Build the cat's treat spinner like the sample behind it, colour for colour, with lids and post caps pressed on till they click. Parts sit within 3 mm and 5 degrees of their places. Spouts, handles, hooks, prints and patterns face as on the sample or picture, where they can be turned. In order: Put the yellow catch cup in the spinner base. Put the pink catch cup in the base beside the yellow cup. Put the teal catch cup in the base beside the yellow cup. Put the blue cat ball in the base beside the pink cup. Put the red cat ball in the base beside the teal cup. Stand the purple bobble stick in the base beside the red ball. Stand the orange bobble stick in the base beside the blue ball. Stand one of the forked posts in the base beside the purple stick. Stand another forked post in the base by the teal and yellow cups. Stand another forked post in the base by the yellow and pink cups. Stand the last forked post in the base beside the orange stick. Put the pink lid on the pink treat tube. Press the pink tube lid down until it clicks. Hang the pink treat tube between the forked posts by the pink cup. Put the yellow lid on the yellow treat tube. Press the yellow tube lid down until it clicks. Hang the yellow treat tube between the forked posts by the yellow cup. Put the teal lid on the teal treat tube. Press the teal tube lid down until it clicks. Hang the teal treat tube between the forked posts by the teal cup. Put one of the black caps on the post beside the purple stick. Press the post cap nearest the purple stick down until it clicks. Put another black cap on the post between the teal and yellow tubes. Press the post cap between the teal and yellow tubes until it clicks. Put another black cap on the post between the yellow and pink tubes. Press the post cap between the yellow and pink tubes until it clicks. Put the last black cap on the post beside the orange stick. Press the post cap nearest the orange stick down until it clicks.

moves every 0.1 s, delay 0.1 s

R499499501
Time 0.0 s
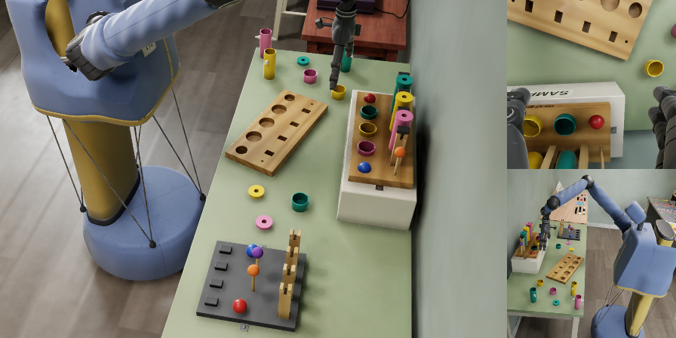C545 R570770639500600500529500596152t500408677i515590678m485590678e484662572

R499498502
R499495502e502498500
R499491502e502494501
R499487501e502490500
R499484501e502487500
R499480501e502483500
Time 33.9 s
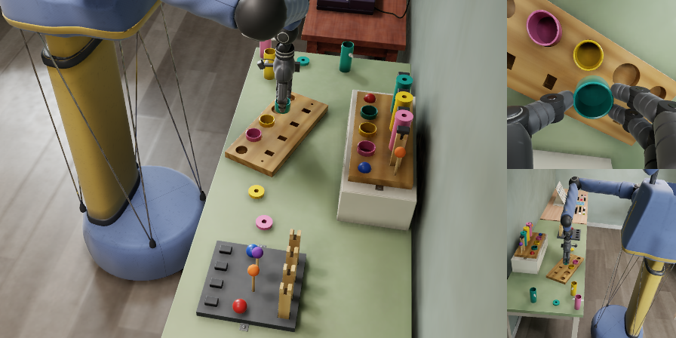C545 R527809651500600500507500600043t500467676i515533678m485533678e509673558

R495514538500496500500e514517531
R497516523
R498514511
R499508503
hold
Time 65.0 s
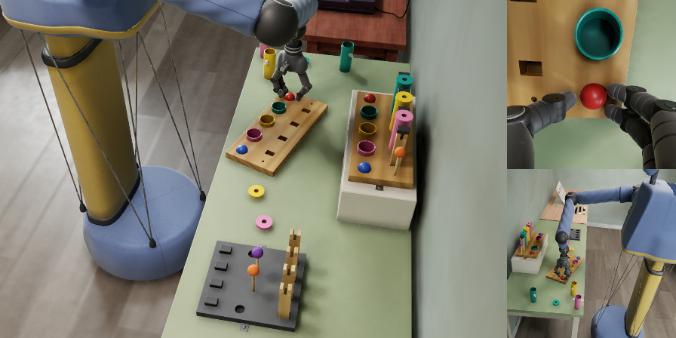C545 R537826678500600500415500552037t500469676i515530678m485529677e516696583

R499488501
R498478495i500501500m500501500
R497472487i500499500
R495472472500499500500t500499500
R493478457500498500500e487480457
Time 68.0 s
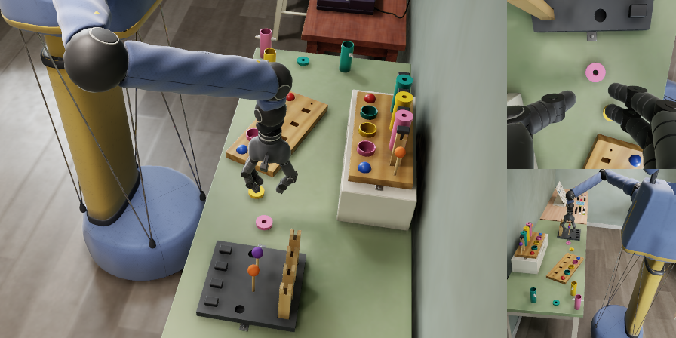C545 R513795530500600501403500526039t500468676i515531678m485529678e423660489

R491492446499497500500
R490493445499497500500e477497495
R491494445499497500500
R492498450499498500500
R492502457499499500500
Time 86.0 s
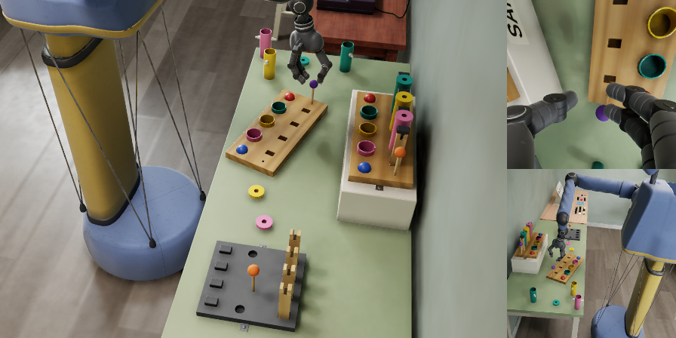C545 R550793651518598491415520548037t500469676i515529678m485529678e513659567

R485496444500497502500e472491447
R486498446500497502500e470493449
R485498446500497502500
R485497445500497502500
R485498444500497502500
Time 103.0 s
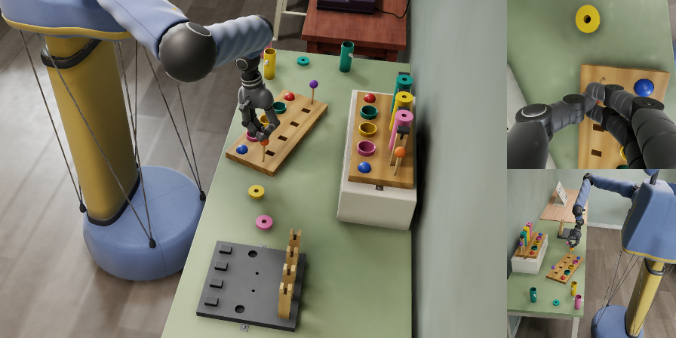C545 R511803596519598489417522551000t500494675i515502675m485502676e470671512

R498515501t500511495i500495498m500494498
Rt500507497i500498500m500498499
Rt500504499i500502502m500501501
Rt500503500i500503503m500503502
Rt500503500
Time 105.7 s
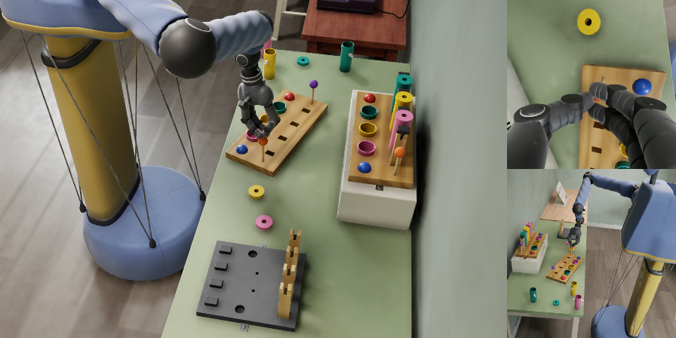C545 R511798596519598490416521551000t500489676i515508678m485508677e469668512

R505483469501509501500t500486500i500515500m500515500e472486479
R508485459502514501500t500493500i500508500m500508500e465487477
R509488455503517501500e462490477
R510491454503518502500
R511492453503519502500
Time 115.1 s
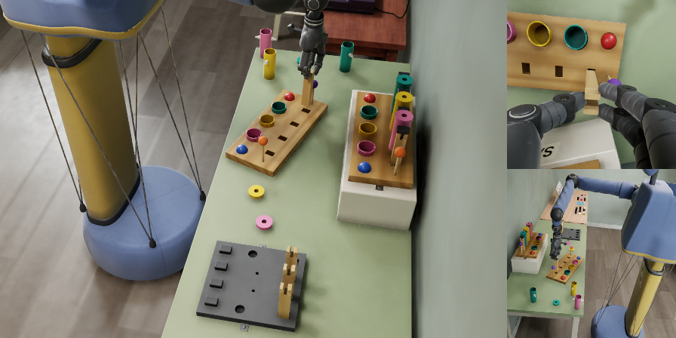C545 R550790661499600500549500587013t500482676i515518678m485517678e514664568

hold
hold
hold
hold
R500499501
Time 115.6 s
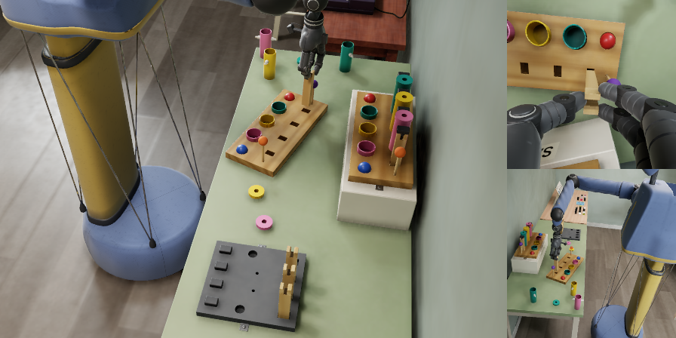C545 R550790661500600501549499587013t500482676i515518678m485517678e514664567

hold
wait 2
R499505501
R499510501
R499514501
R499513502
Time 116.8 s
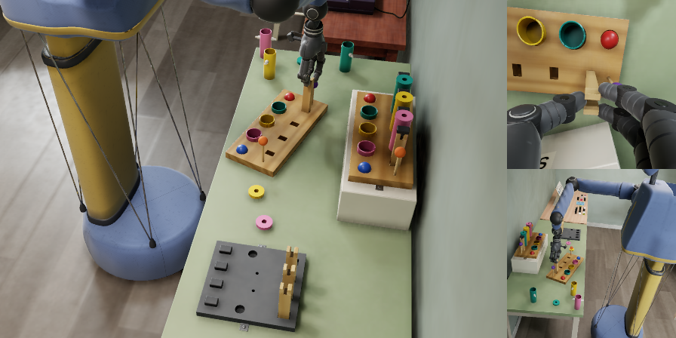C545 R550798661500600501549499587012t500482675i515518677m485517678e514669568

hold
R499504500
hold
Rt500509497i500492497m500492497
R498502501t500503499i500497499m500497499
R498500501t500499500i500501500m500501500e501497502
Rt500498500i500502500m500502500e501498503
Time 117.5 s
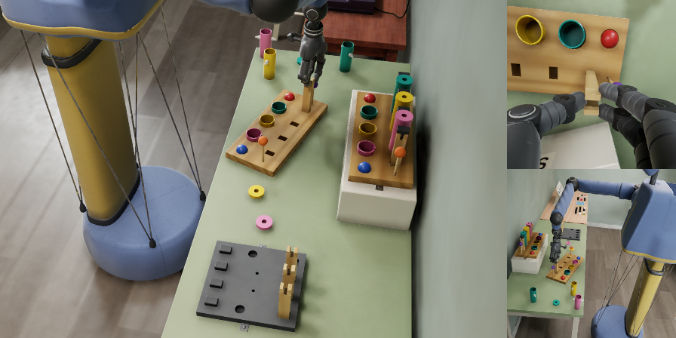C545 R550798661500600501549499587013t500482675i515518677m485518678e514670568

R499499501t500497500i500503500m500503500
R499495501
R499488501
R499483501499501500500t500498500m500502500
R499480501499502501500i500501500
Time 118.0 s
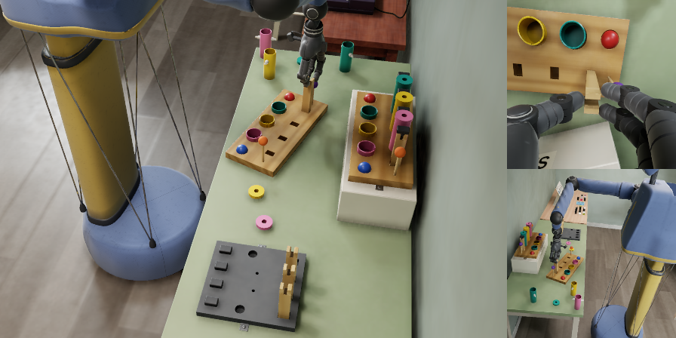C545 R550796660500600501549499587020t500479675i515522677m485521678e514667568

R499483501499502501500t500498501
R498488501500502501500t500498501m500501500
Ri500501501
hold
R500499501
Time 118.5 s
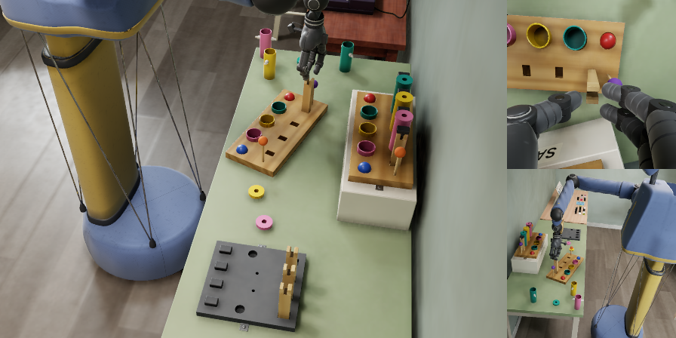C545 R550790660499600500552500586024t500476676i515523678m485523678e514664568

hold
Rt500504500i500495500m500496500
Ri500494500
Rt500505500m500496500
Rt500504500i500494499m500496500
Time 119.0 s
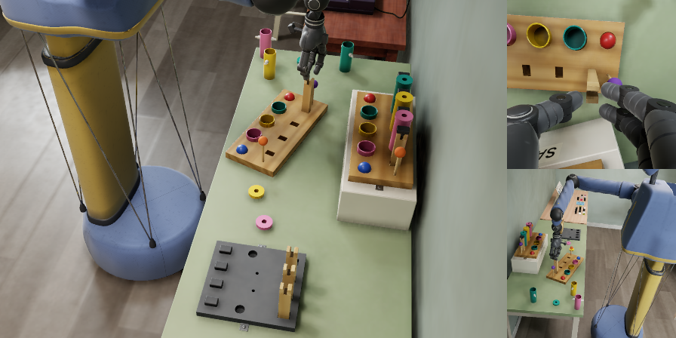C545 R550790660499600500552500586019t500479676i515520678m485520678e514664568

Rt500504500i500494499m500496500
Rt500504500i500495500m500496500
Rt500504500i500495500m500496500
Rt500504500i500496500m500496500
Rt500504500i500495500m500496500
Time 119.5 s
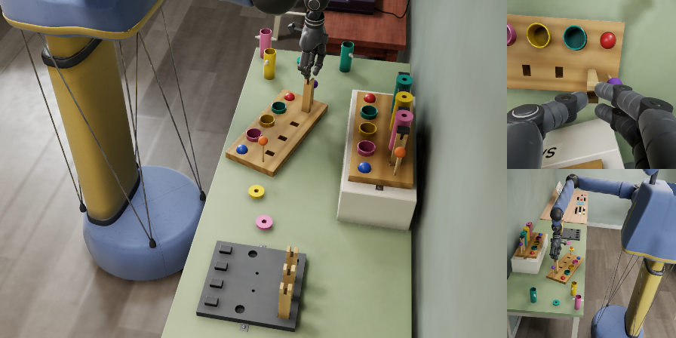C545 R550790660499600500552500586005t500485676i515512678m485514678e514664568

Rt500504500i500495500m500495500
R499499501t500504500m500495500
R500503500t500504500m500495500
R500507499t500502499i500498499m500499499
R500509499t500506497i500495498m500496498
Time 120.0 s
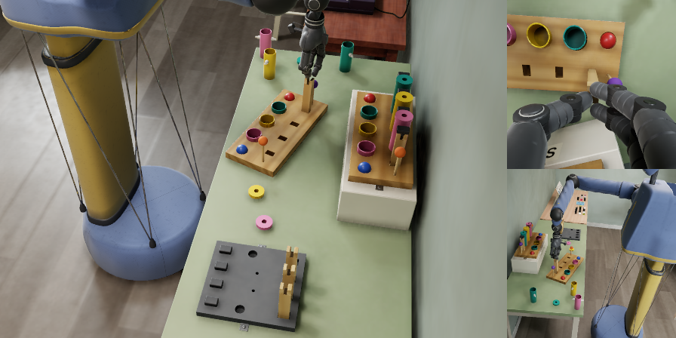C545 R550791660499600500552500586000t500491676i515507678m485508678e514665568

R499510500t500511495i500491496m500492496
R498511501t500513494i500490496m500490496
R498514501t500507497i500495499m500496499
R499517501t500511495i500493498m500495498
R499519501t500513494i500493498m500495498
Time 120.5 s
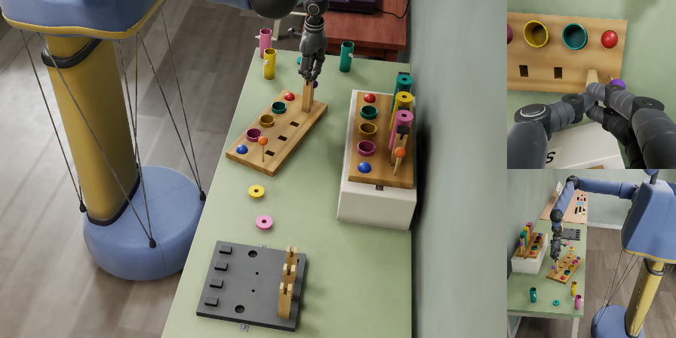C545 R550794660499600501552500585000t500492675i515502675m485503675e514667568

R499521501t500513494
R499520500m500496499e501509503
R498516500e501508503
hold
hold
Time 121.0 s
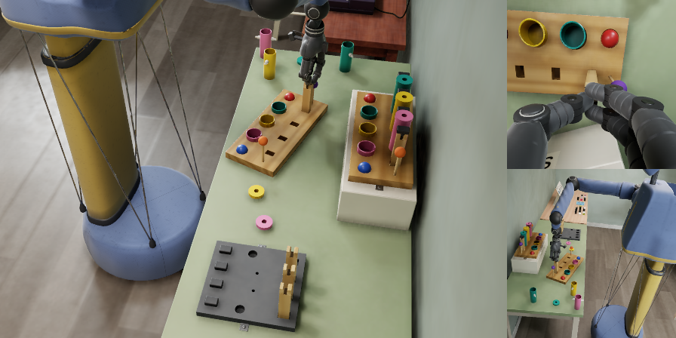C545 R550797660499600500552500586000t500491676i515501674m485502674e514668569

hold
R498508500t500513494
R498500499t500506496i500502501m500503501
R497488493t500492500i500515503m500515503
R496477485t500482501i500517502m500518503
R494474470500499500500t500481502i500518502m500519503
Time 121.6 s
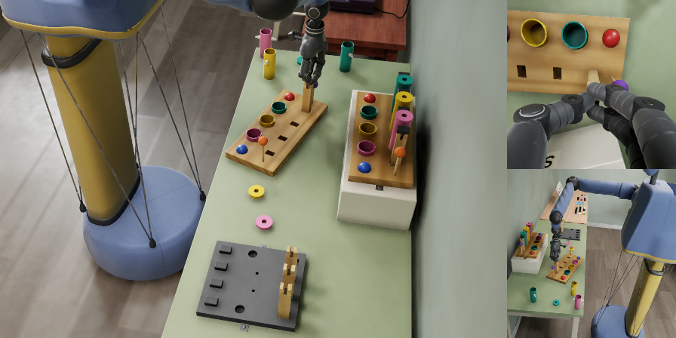C545 R550794658498600500552501585000t500490675i515508676m485509676e513666565

R491481456499497500500i500515501m500513501e481483462
R492489446499497500500e476487456
R493494446500497500500e474490458
R494497445500497500500t500499500e472492458
R494497446500496500500
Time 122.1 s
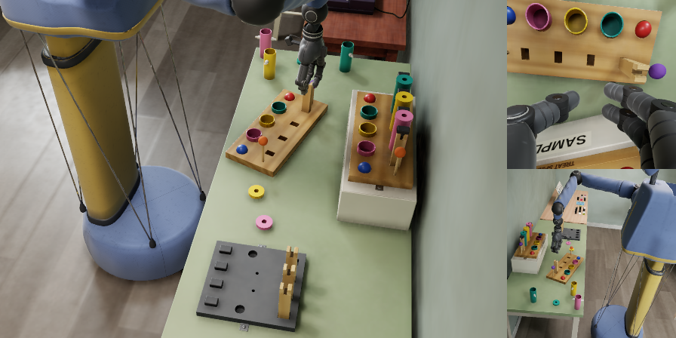C545 R546787633499600500548500588030t500473676i515526678m485526678e500658543

R492497446499496500500
R492497446499497500500
R493498445499497500500e468495465
R493498445499497500500e467493466
R493497446500496500500e466495468
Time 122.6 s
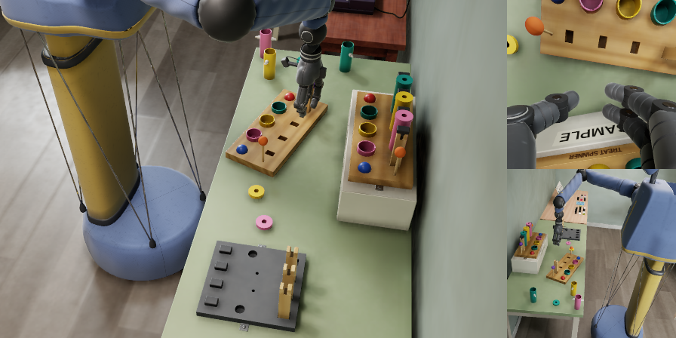C545 R543786607499600500543500590031t500473676i515526678m485526678e487656527

R493496446500496500500e466495470
R492499446499497500500e467498473
R492498446499497500500e467498474
R493497446499497500500e466499475
R493496445499497500500e468496478
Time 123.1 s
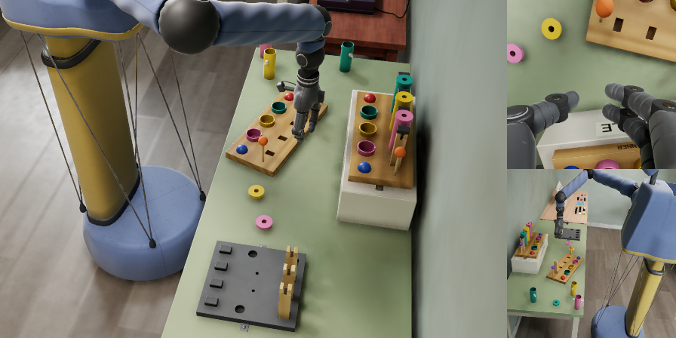C545 R539786575499600500536500593031t500473676i515526678m485526678e465653509

R492499446499497500500e467500479
R493496446500496500500e468497481
R493498446500496500500e470500483
R493496446499497500500e472498485
R493498446499497500500e473501486
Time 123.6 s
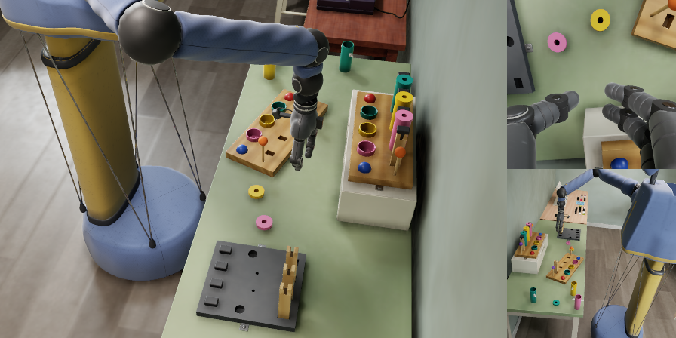C545 R536785549500600501531500595031t500473676i515526678m485526678e451652501

R493497446499497499500e476501489
R493497445499497499500e477500490
R492497446499497500500
R492497446499497500500
R493498447499496500500
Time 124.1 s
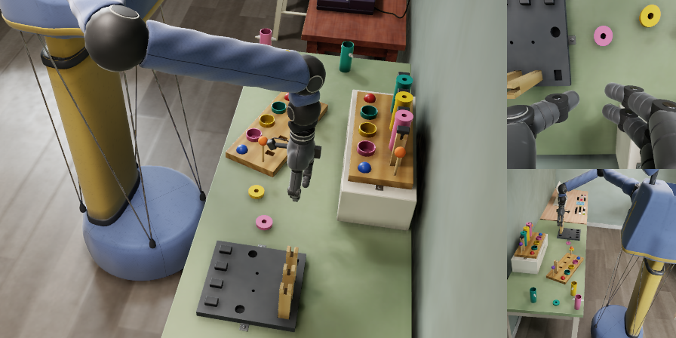C545 R532785520500600500525500597031t500473676i515526678m485526678e438651495

R493500446499496500500e488503495
R493502447499497500500e490502496
R493505454499498499500e495503498
R495507463
R497508476
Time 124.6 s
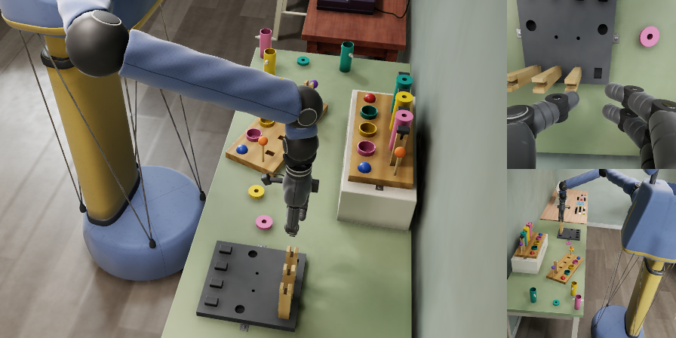C545 R529786492500600500520500598031t500473676i515526678m485526678e430652492

R498508488499500500500
R498505497
hold
hold
hold
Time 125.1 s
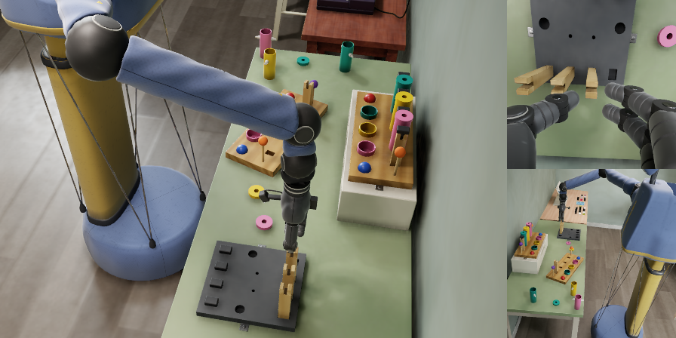C545 R528790485500600500519500598031t500473676i515526678m485526678e430654492

hold
hold
R500503501
R500509501
R500515501500499500500
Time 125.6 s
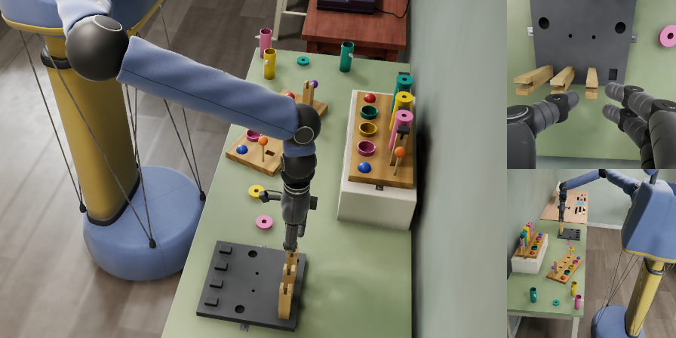C545 R528791485500600500519500598031t500473676i515526678m485526678e430654492

R500519501
R499519501
R499515501
R499510502
R499506502
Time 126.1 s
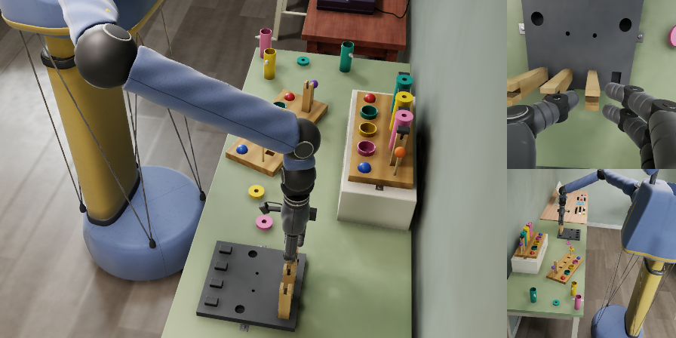C545 R528801484500600500518500598031t500473676i515526678m485526678e433659493

R499502501
R499500501
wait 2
Rt500508500i500493500m500492500
Rt500501500i500500501m500499500
Rt500506498i500496499m500496499
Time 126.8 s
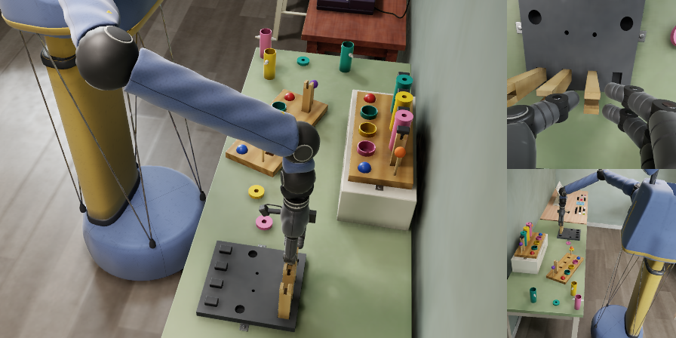C545 R528802484500600500519500598029t500474676i515525678m485525678e434660493

Rt500505500i500495500m500496500
Rt500504500i500495500m500496500
Rt500502501m500497501
Rt500499500i500496500m500496500
Rt500501500i500499500m500499500
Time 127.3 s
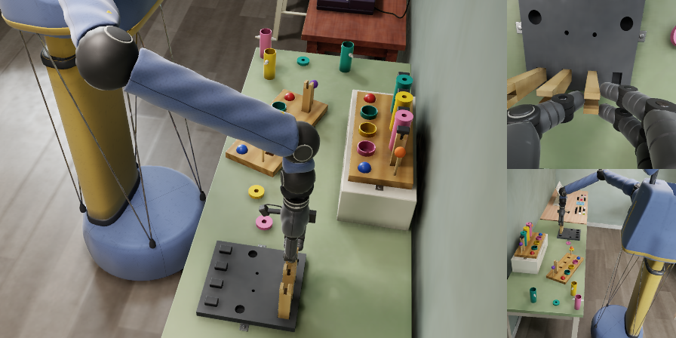C545 R528802484500600500519500598017t500480676i515519678m485519678e434660493

Rt500506498i500496499m500496499
Rt500512495i500493497m500494497
Rt500515494i500490496m500491496
Rt500513495m500490496
Rt500513495i500490496
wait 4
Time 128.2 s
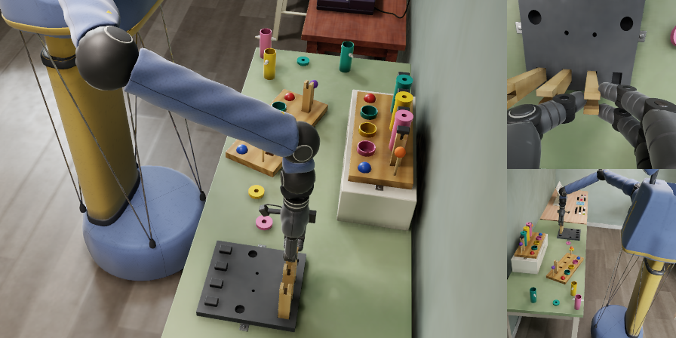C545 R528802484500600500519500598013t500482675i515518677m485518677e434660493

R499497501
hold
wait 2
R499493502
R499487502
R499480502e495502498
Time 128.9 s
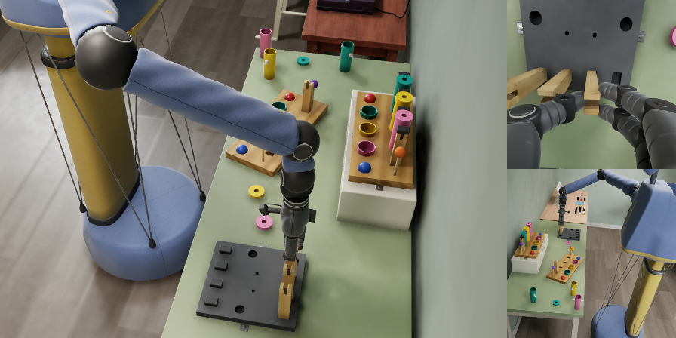C545 R528800484500600500519500598013t500482675i515518677m485518677e433659492

R499477505
R500478518
R502480533500501500500
R503484547500503500500
R503489554500504500500
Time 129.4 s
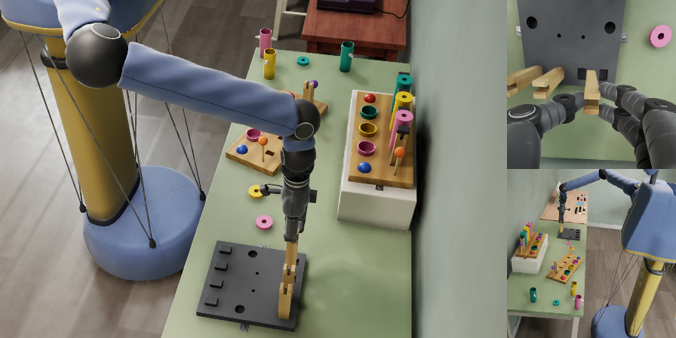C545 R528791493501600500520500598013t500482675i515518677m485518677e430658491

R503493558500504501500e515498505
R503495557500504501500e519498507
R504495558501504500500e520500508
R502497558501504500500
R502496556501504500500
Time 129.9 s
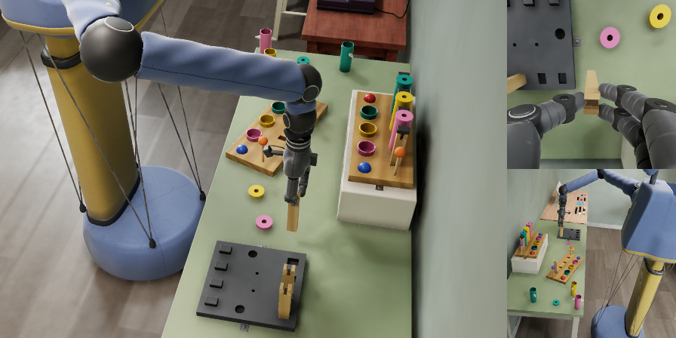C545 R531788525500600499528501596013t500482675i515518677m485518677e438656494

R503496556501503500500
R503497557500503501500e526502511
R504496557500504501500e530500514
R504496558501504500500e529498515
R503496558501504500500e532496518
